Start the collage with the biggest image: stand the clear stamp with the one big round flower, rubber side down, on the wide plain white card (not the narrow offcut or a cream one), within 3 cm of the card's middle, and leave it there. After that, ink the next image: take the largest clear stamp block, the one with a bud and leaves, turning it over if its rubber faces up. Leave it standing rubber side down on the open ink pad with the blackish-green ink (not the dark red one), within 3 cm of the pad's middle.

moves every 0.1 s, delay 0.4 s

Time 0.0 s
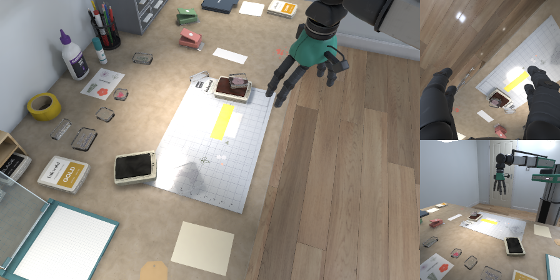C554 R552629378500600500411500455126t518426647i518574647m482574647r482426647e569567360

hold
R500502500
R500507500e500507500
R500514500e500514500
R500521500e500519500
R500526500e500522500
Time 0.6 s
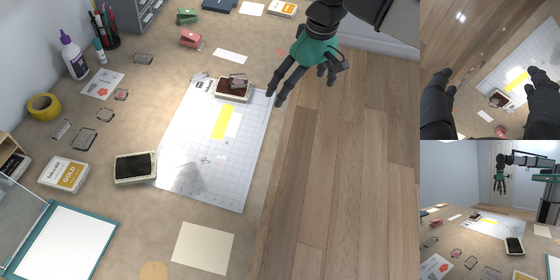C554 R552629378500600500411500455126t518426647i518574647m482574647r482426647e569567360

R500529500e500522500
R500527500e500521500
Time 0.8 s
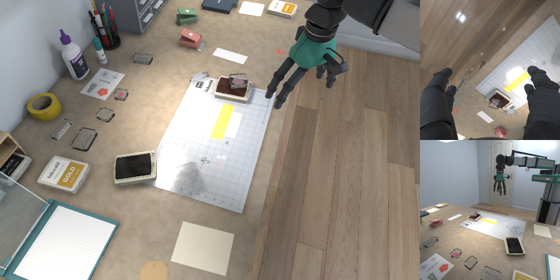C554 R552631378500600500411500455126t518426647i518574647m482574647r482426647e569569360

R500528500e500521500
R500528500e500521500
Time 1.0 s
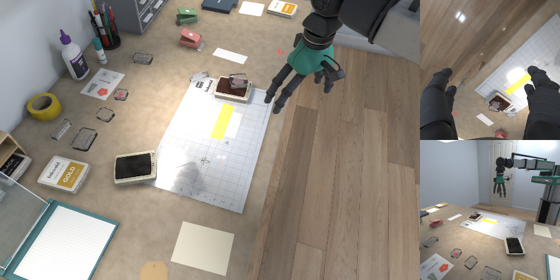C554 R552636378500600500411500455126t518426647i518574647m482574647r482426647e569573360

R500528500e500521500
R500527500e500521500
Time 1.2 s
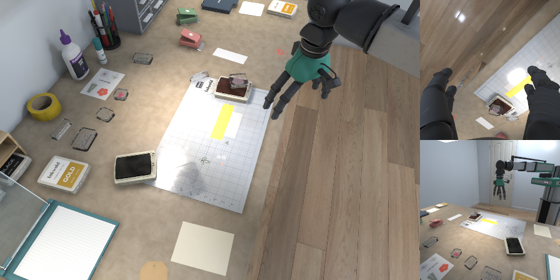C554 R552641378500600500411500455126t518426647i518574647m482574647r482426647e569578360

R500528500e500521500
R500528500e500521500
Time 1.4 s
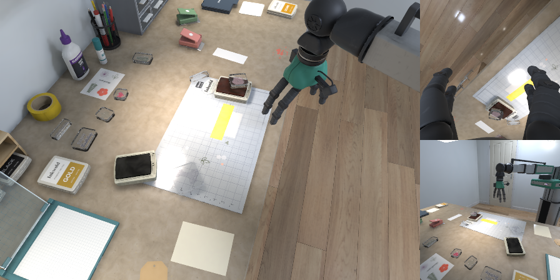C554 R552645378500600500411500455126t518426647i518574647m482574647r482426647e569583359

R500525500e500521500
R500519500e500519500
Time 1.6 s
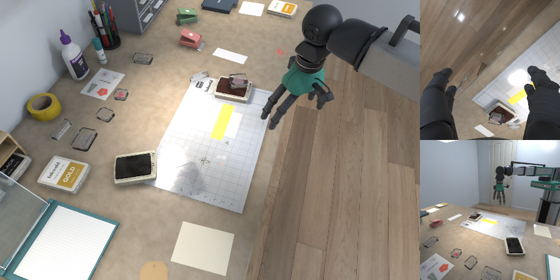C554 R552651378500600500411500455126t518426647i518574647m482574647r482426647e569588359

hold
hold
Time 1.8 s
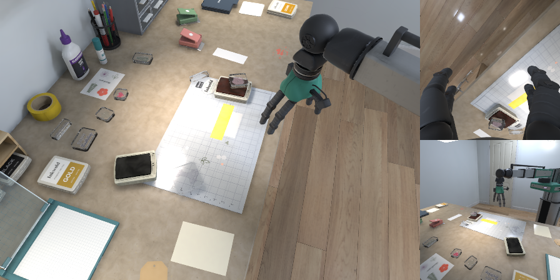C554 R552656378500600500411500455126t518426647i518574647m482574647r482426647e569593359

R500499500
hold
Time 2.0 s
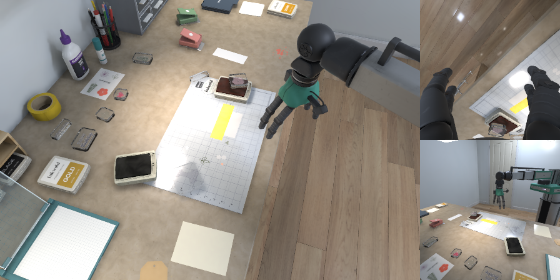C554 R552661378500600500411500455126t518426647i518574647m482574647r482426647e569598359

hold
R496500507500507500500t500502500i500498500m500498500r500502500
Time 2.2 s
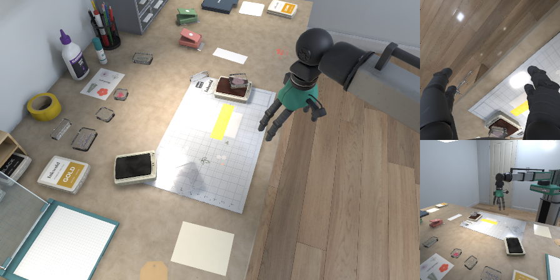C554 R552662378500600500411500455126t518426647i518574647m482574647r482426647e569601359

R492500514500515500500t500511500i500489500m500489500r500511500
R488500520500521500500t500512500i500488500m500488500r500512500
R486500523500525500500t500510499i500489499m500489499r500511499
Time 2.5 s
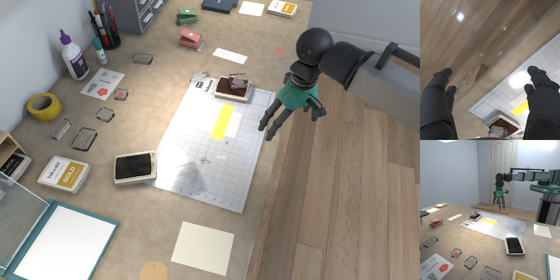C554 R552662378500600500411500455126t518426647i518574647m482574647r482426647e569600360

R485500524500527500500t500507499i500490499m500490499r500510499
R485500524500527500500t500506500i500489500m500489500r500511500
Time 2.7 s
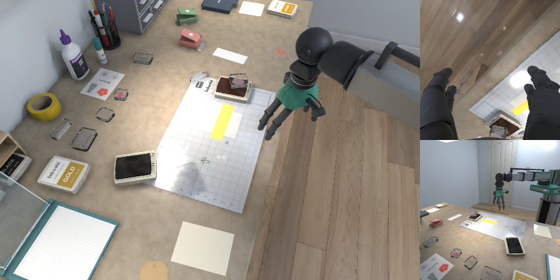C554 R551662379500600500409500459126t518427647i518573647m482573647r482427647e569600361

R485500524500527500500t500505500i500488500m500488500r500512500
R485500525500527500500t500506500i500494500m500494500r500506500
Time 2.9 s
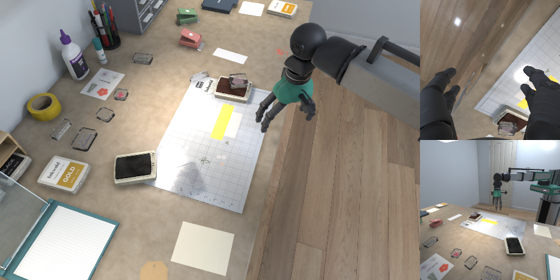C554 R549662383500600500404500474112t518436647i518564647m482564647r482436647e566600365

R485500525500527500500t500507500i500495500m500495500r500505500
R485500524500527500500t500508500i500496500m500496500r500504500
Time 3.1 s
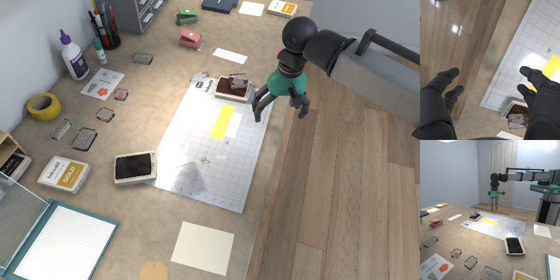C554 R545662388500600500400500494102t518440646i518558647m482558647r482442647e562600370

R485500524501527500500t500500501i500494500m500494500r500506500
R485500525501527500500t500512500i500477498m500477498r500523498
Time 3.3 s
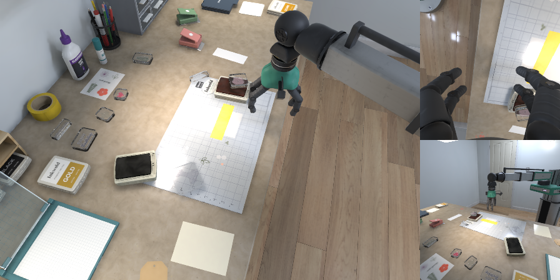C554 R543662393500600500401500510094t518443646i518553647m482553647r482447647e559600376

R485500525500527500500t500503500i500499500m500499500r500501500
R485500525500527500500t500503499
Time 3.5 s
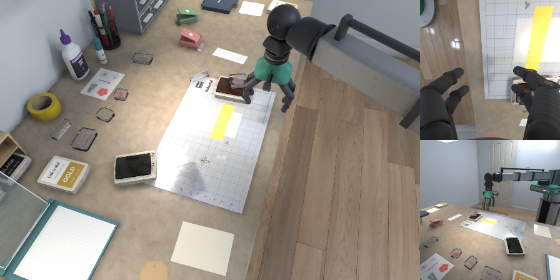C554 R539662398500600500405500531086t518447646i518549646m482549646r482451646e555600381

R485500524500527500500t500498500
R485500524500527500500
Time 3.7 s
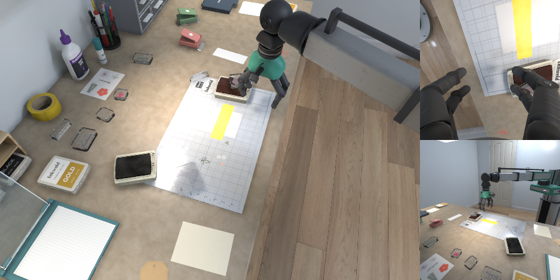C554 R536662403500600499413500550078t518452646i518546647m482546647r482454647e552600386

R485500524501526500500
R486500523501525500500
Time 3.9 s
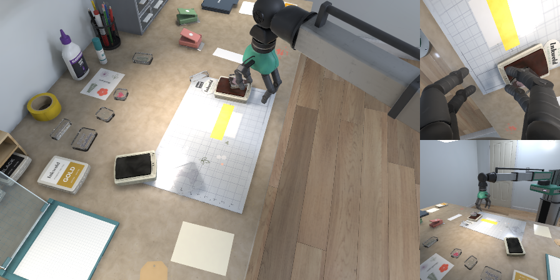C554 R531662411500600500429500571060t518457647i518534646m482534646r482466646e548600392

R488500519500521500500
R491500515500516500500
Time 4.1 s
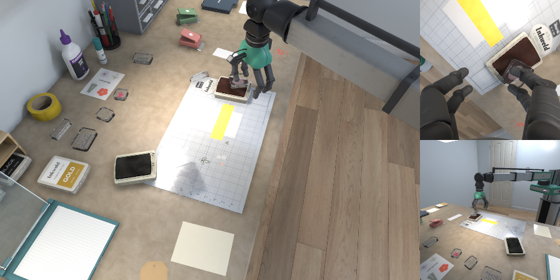C554 R528662416500600500446501584071t518455646i518543647m482543647r482457647e544600397

R495500507500509500500
R499500502
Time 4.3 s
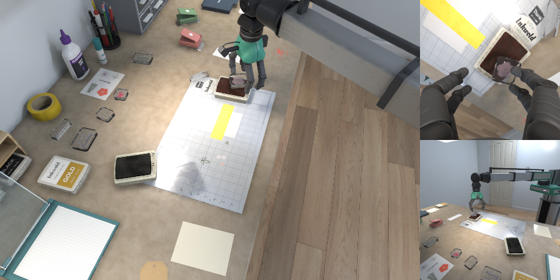C554 R525662421500600500464500593072t518455647i518544647m482544647r482456647e541600403

hold
hold
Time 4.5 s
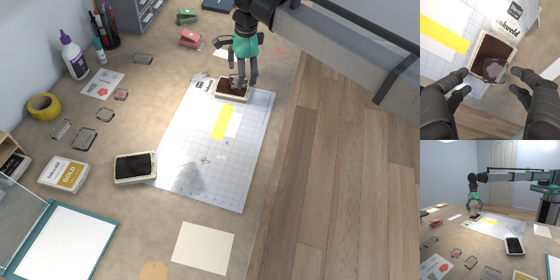C554 R522662426500600500480500598072t518455647i518544646m482544646r482456646e538600407

hold
R499505500e500505499
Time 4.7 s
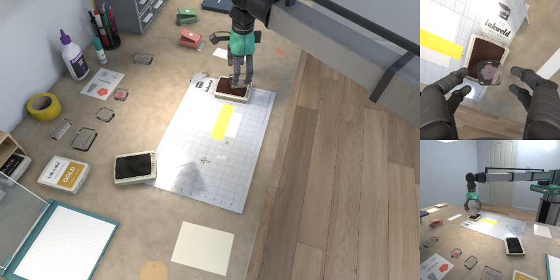C554 R521662428500600500488501599072t518455647i518544646m482544646r482456646e537600409

R499513500e500513499
R500519500e501519499
R500519500e501519499
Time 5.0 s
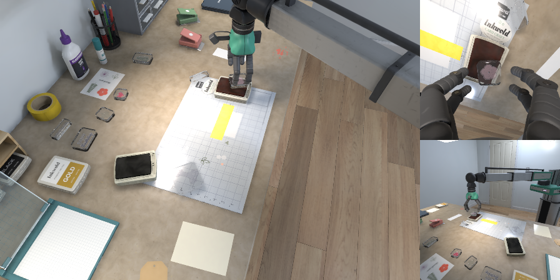C554 R521662428500600500488500599072t518455647i518544646m482544646r482456646e537600409

R500514500e501514499
hold
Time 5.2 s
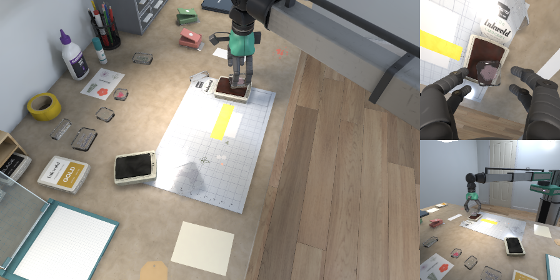C554 R521663428500600500488500599072t518455647i518544646m482544646r482456646e537601409

hold
R501499499500499500500t500502500i500498500m500498500r500502500
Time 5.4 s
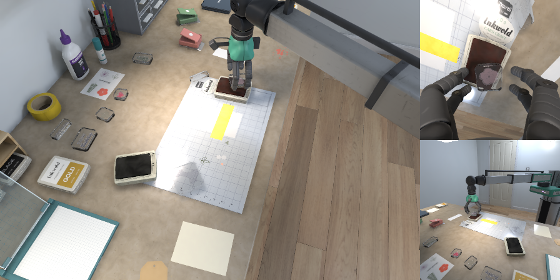C554 R521668428500600500488500599072t518455647i518544646m482544646r482456646e537605409

R502500499500498500500t500510500i500490500m500490500r500510500
Rt500512500i500488500m500488500r500512500
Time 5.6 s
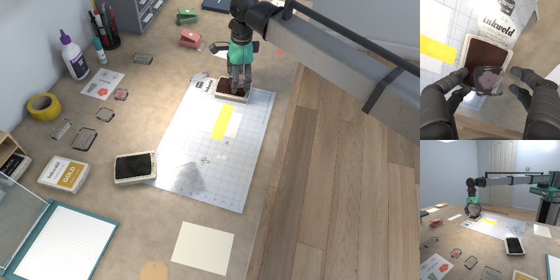C554 R520671428500600500488500599072t518455647i518544646m482544646r482456646e537609409

Rt500512500i500488500m500488500r500512500
Rt500504499i500495499m500495499r500505499
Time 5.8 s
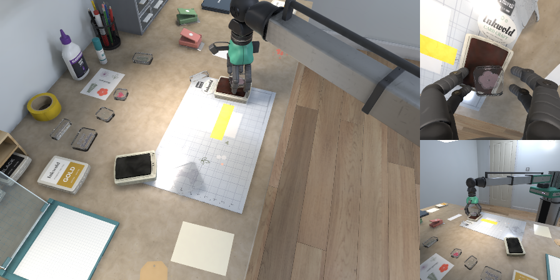C554 R521670428500600500488500599072t518455647i518544646m482544646r482456646e537609409

Rt500515496i500479495m500479495r500521495
Rt500527490i500462485m500462485r500538485
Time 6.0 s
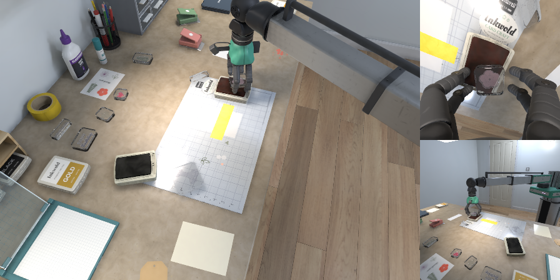C554 R521670428500600500487500599062t518461647i518539647m482539647r482461647e537609409

Rt500535485i500452476m500452476r500548476
Ri500453477m500453477
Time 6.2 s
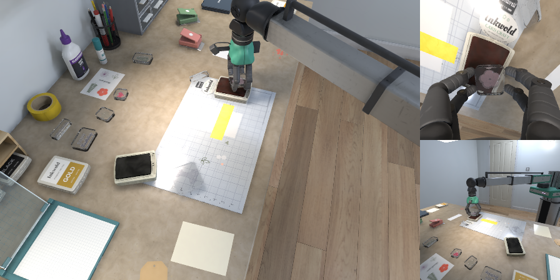C554 R521670428500600500486500599049t518468647i518533647m482533647r482467647e537609409

Rt500533486r500546477
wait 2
R500498500
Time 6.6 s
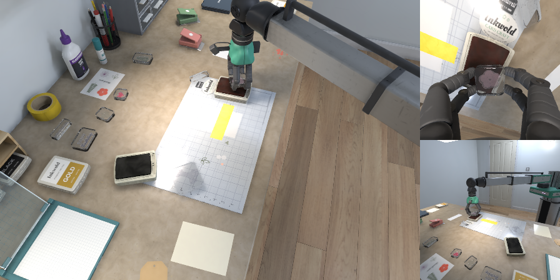C554 R521670428500600500487500599044t518470646i518530646m482530646r482470646e537609409

R500493500e501493499
R500488500e501489499
R500489500e501490499
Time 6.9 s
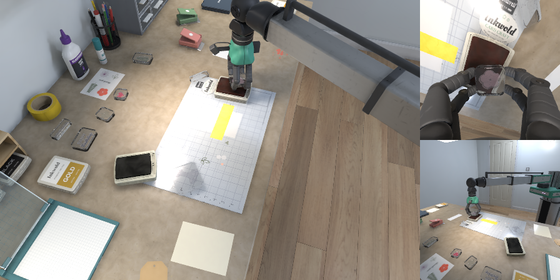C554 R521670428500600500487500599044t518470645i518530646m482530646r482470646e537609409

hold
hold
